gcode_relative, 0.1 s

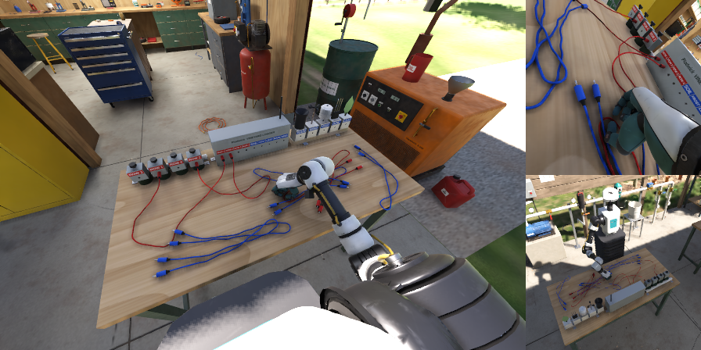R 439 -280 -2, 0 0 -100, 63 78 0, 4, tips 18 33 107, 18 61 108, 6 43 74, -10 40 66, -21 39 60. Base. Head -22 48. Camera 70 -34 635, 61 -25 -75, -37 -93 0

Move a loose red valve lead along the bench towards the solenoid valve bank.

G91 G1 X0.0 Y0.0 Z0.0 A0.0 B0.0 C0.0 S4.1
